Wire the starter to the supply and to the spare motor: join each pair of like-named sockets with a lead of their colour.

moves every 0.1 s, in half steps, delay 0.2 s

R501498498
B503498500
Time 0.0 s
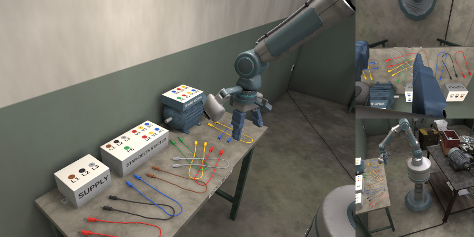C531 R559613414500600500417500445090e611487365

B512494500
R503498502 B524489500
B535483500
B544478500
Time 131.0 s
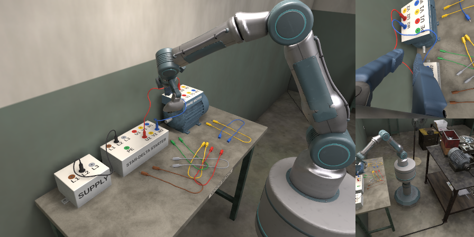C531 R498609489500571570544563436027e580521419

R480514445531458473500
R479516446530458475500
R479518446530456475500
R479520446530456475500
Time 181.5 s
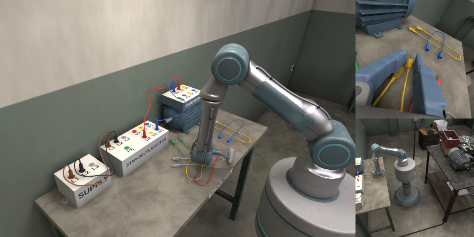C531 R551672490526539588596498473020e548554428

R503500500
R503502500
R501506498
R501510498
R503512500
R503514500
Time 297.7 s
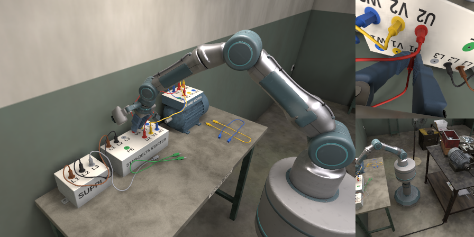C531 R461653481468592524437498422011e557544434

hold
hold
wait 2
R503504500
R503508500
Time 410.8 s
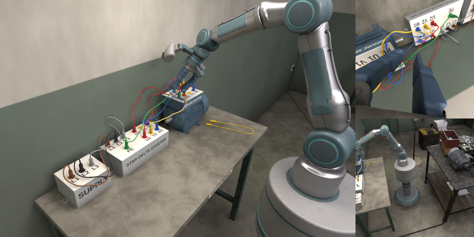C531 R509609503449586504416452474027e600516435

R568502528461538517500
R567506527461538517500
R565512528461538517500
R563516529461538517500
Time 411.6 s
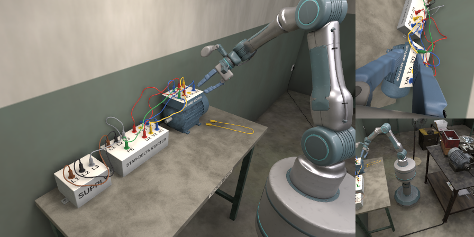C531 R537612515426567494440439552027e613517445

R550544533461538517500
R548552533461538517500
R540560533463538518500
R534568531463540518500
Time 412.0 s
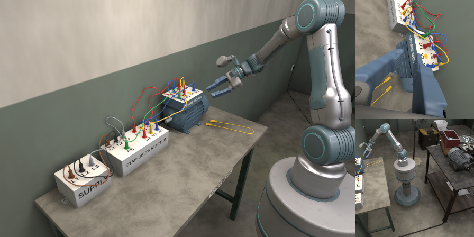C531 R549620523417555500468452582027e618521454

R527578531461540517500
R520590531461538517500
R509600528467534516500
R501610527474528513500
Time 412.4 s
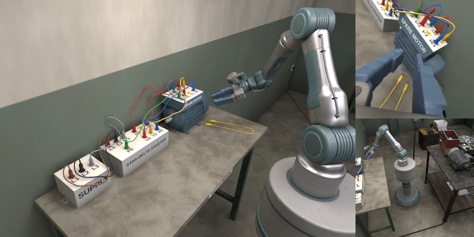C531 R556635530411545511500476597027e622530467

R492604521483518507500
R490588515492508501500
R490562508
R495538504
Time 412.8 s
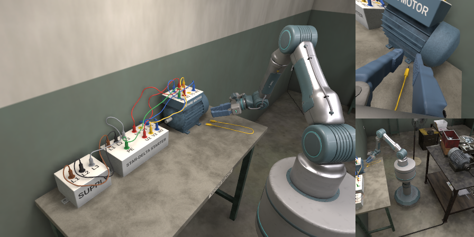C531 R557658537410539520521498598027e621548483

R497518500
hold
hold
hold
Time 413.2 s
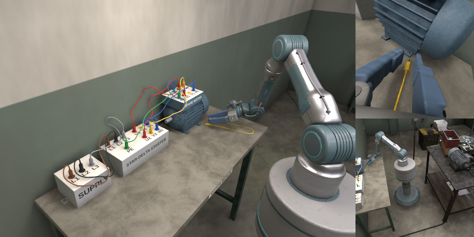C531 R556668538410539520522499598027e619556489

hold
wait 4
R497496498
hold
R500498497
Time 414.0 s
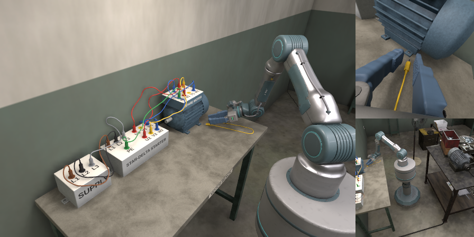C531 R556668538410539520522499598027e619556489

hold
R501492496
R503468492
R507438490
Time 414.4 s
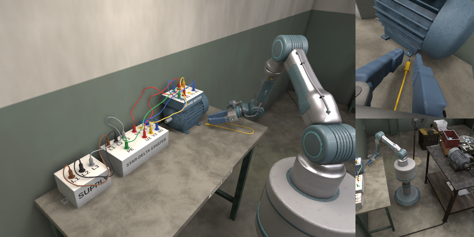C531 R556668538410539520522499598027e619556489

R510404482503500500500
R510382478508496499500
R504382476522482496500
R497396476536468494500
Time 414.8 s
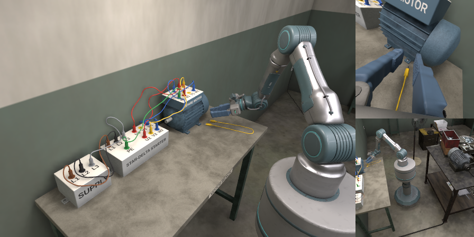C531 R557653536410539521522497598027e620546482

R492412477543460491500
R489424478544460489500
R486432478544458489500
R483438476544458489500
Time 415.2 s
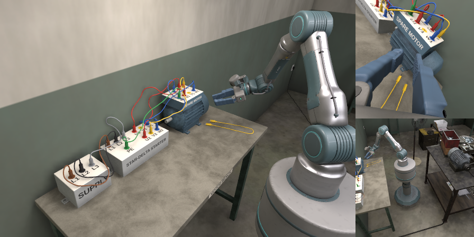C531 R557632531409541511498470596027e623532469

R482442477541458490500
R480446476541458490500
R477452477541456490500
R476456476540456489500
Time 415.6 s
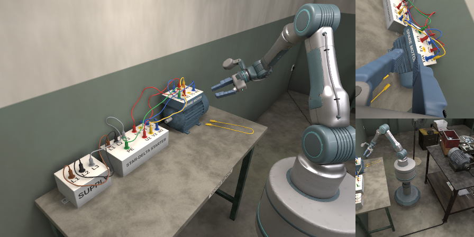C531 R553620527412547497467444576027e621525461

R473458476540456489500
R471460475540456489500
R470464477540456489500
R469468478537456489500
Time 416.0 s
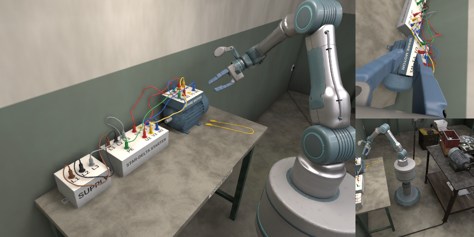C531 R548611523420558485442430541027e618522456

R469472478537454489500
R467472477537454489500
R466474476535454488500
R464476478535452488500
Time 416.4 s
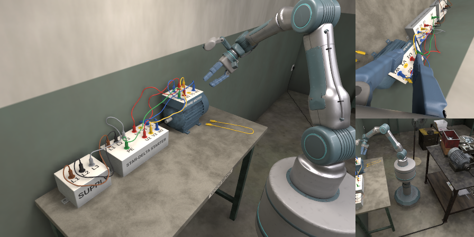C531 R541605518432570478428430498027e614520452

R463480479534452487500
R463482479534452487500
R462484478534452487500
R462484478532452486500
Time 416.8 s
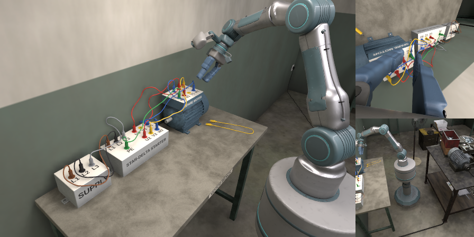C531 R534601514449582476430444456027e608520449

R460486480532452486500
R460490480530450485500
R459492479530450485500
R458494480529450483500
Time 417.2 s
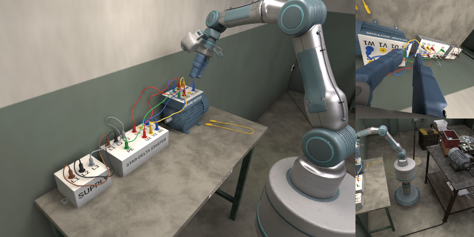C531 R525598510466592482448466422027e601521446

R458494480529450483500
R455498481527450482500
R455500481528452481500
R452502481526452479500
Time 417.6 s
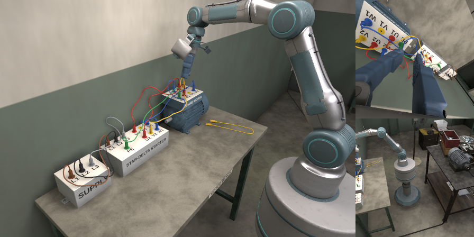C531 R516597507484598493479490403027e592523443

R452504481526450477500
R451510483526452477500
R449514482526452477500
R450516480525452474500
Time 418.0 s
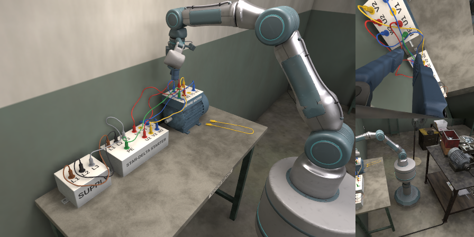C531 R505598503500600510516510402027e582527440

R449522482525454471500
R448530483524454468500
R450538485523456467500
R453546484522458464500
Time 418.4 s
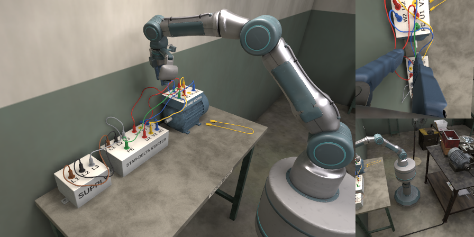C531 R493603500514594530552519417027e569533436

R457556485523458463500
R460570487521460463500
R468592487515472471500
R475610490508486481500
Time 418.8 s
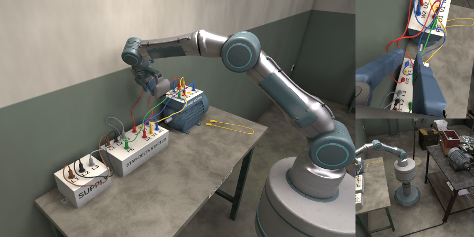C531 R482614497525582551580512441027e555545431

R487602494503494492500
R497582498
R504550498
R504528498
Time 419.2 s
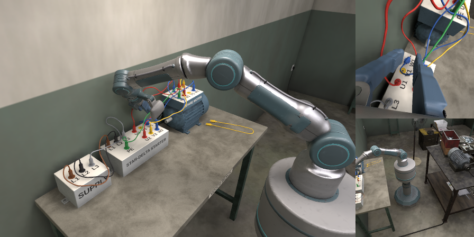C531 R477636495529576558586505450027e545559430

R503510500
R503502500
hold
hold
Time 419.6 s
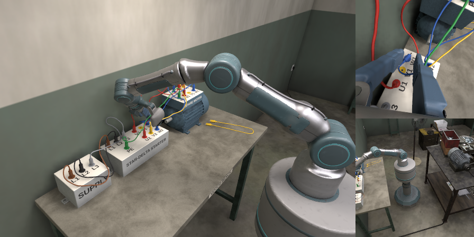C531 R477642495529576558586505450027e544561430

hold
hold
hold
R506496502
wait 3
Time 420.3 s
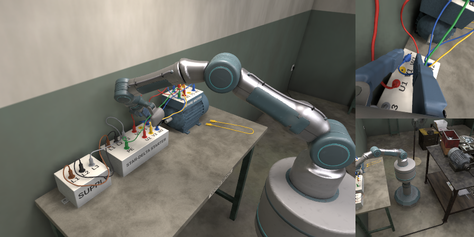C531 R477642495529577558586505450027e544561430

R501510508500504497503
R500526517498506496500
R501536520
R506534516500502500500
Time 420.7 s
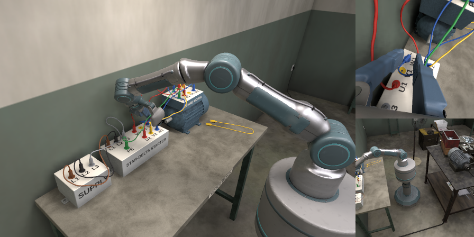C531 R477643496530576557586505449027e543563431

R508528510
R509524508
R505516506
R505508503
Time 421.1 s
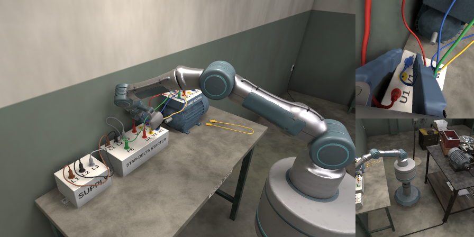C531 R477651500532577556585503447030e541569434

R504502501
hold
hold
hold
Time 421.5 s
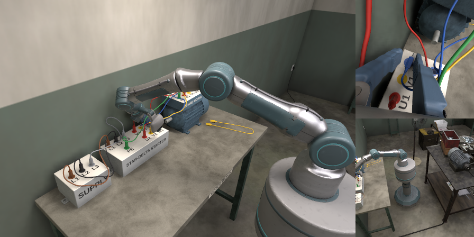C531 R478654501532576556585503447030e541570434

hold
R503496500508500496494
R503496500517498490500
R502494497523496484500
R503494495526496484500
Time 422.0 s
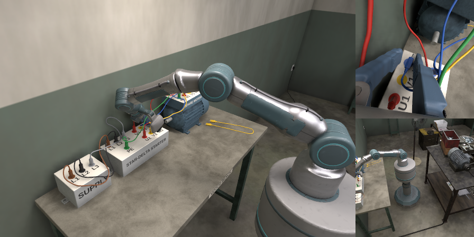C531 R478653501534574559585503447028e540571434

R502496497525498486500
R502496497522498486500
hold
hold
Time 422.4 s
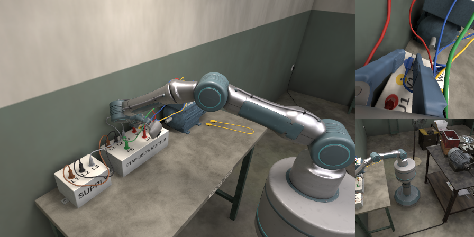C531 R477653500540558571586502450024e537578430

R503498500500500500500
hold
hold
hold
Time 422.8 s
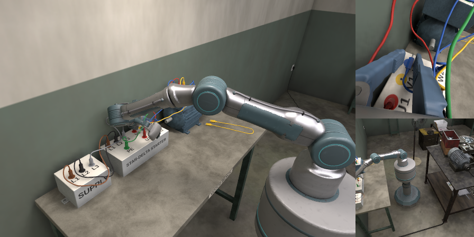C531 R477653500541555573587502450024e535581429

R502498497500500500497
R502498494500500500476
hold
hold
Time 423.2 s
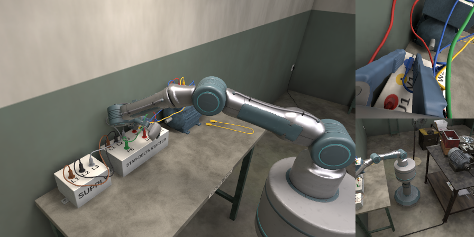C531 R477653500541555573586502450018e535581429

hold
hold
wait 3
R503494500494500505500
R503486500486502510500
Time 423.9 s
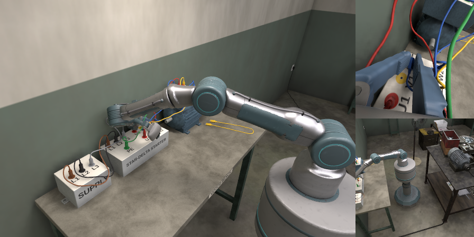C531 R477653500541555573586502450011e535581429

R503472492477502516500
R500458486472502519500
R499442477473502518500
R497432473479504512500
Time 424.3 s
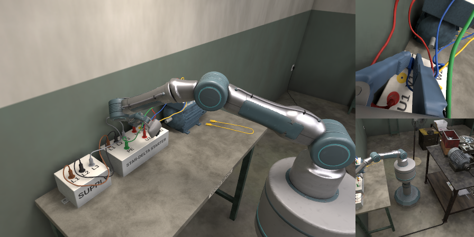C531 R477651499538563567586503449011e538575430

R500424476488502506500
R504422483
R506430487
R504446491
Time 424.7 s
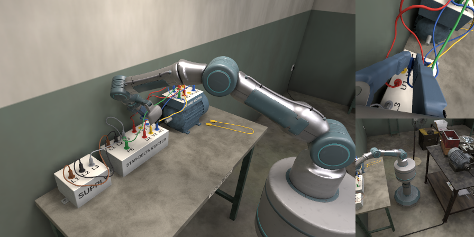C531 R476637494532576556585503447011e543563430

R503464495
R502478497
R504488498
hold
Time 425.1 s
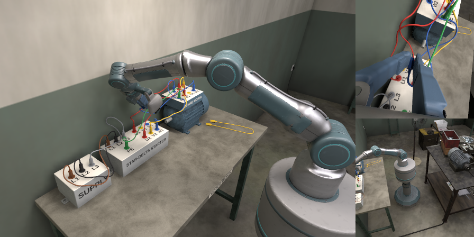C531 R476626492532576556585503447011e545559428

hold
hold
hold
R507478505503500500500
R510456510505498496500
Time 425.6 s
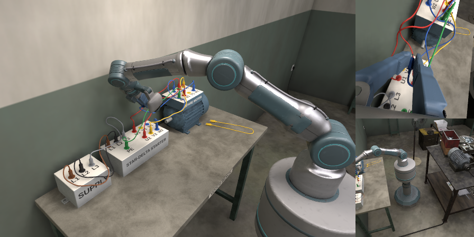C531 R476625492532576556585503447011e545558428

R514432515506496495500
R518420520508494491500
R520414524510494490500
R525418527511496491500
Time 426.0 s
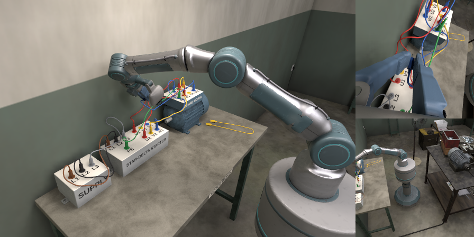C531 R478615495533573559586502449011e546556428

R532422532510498492500
R535424537511500495500
R539426539511500495500
R539428539512500494500
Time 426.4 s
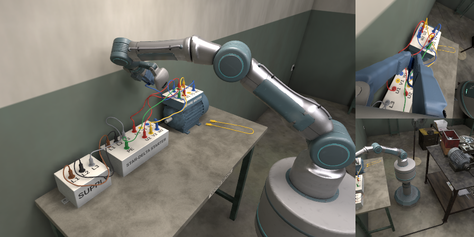C531 R483598501536567565588500452011e549551428

R541432543512500494500
R543438547511500495500
R539448542508500496500
R533460530507500497500
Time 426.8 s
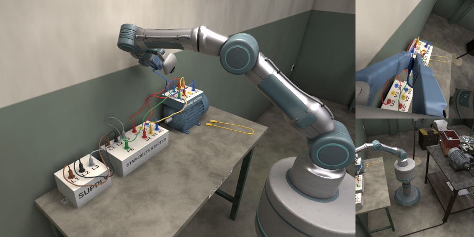C531 R491584510539560570588500452011e554546430

R522474520507502497500
R515482510
R507490505501500498500
hold
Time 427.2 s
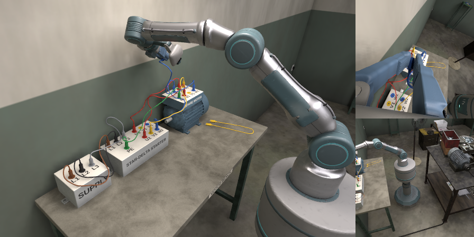C531 R497577516540556572587500451011e558542432

R506498499
hold
hold
hold
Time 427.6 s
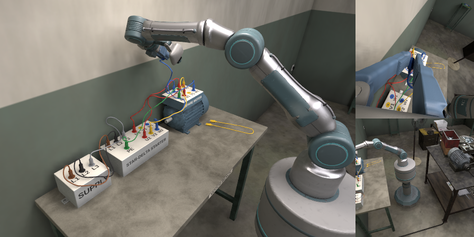C531 R497576517541556573587500451011e558542433

R528494495496506502500
R554492489491514506500
R581490481485526511500
R593494472480538515500
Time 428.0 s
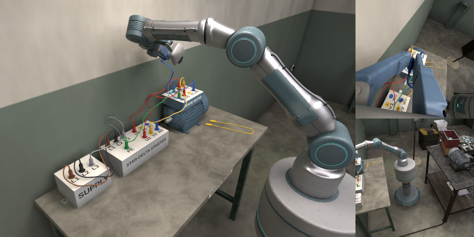C531 R500576516542557570586500449011e559541432

R584500466479542517500
R568504465480544518500
R555506463482544519500
R545508460482544522500
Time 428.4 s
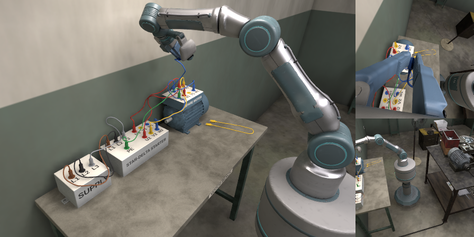C531 R517576510550571550570501428011e568533434

R536512459484542523500
R529516459486542524500
R523520460488542524500
R517520461490542525500
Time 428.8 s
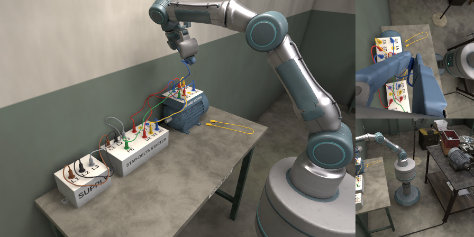C531 R525578502550583525544501410011e573530436

R513522460492542526500
R507522461495542528500
R502524465498542528500
R498526467498542528500
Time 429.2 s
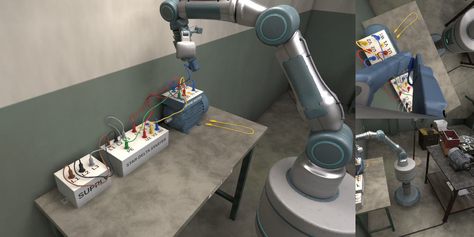C531 R528584493538592506513501401011e580526436

R492528470499542529500
R485528473502542528500
R479530474506540526500
R475532473509540526500
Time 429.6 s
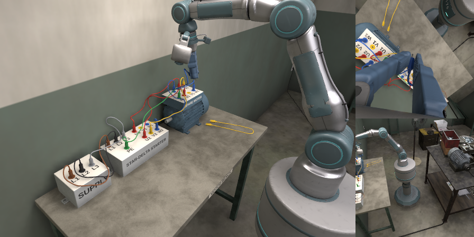C531 R526590487519598497481500402011e589520433

R471536472511542527500
R468538473511542527500
R462542474513540524500
R459544474514538522500
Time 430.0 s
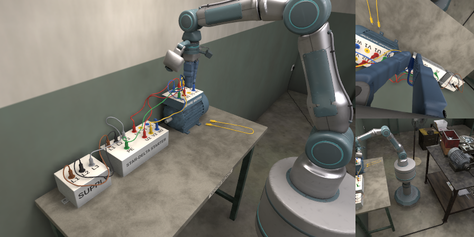C531 R520598481500600501452501412011e595516427

R463536479513532519500
R472526488511524512500
R483516493507514507500
R491510496504508505500
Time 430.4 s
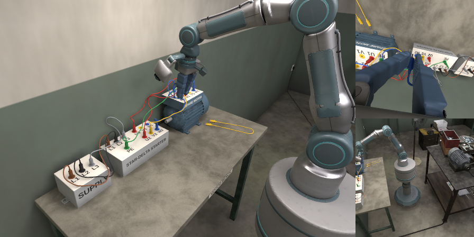C531 R512607477488599512431500428011e597514422

hold
hold
hold
hold
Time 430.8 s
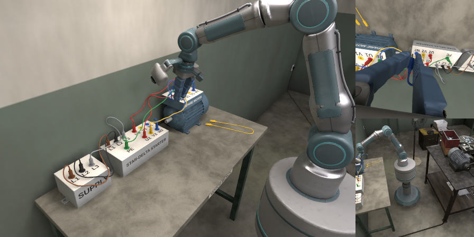C531 R509609476486598515427500432011e596514422

R499510492505504503500
R491526484509510508500
R488536479514514512500
R485538480517516514500
R484534481517514514500
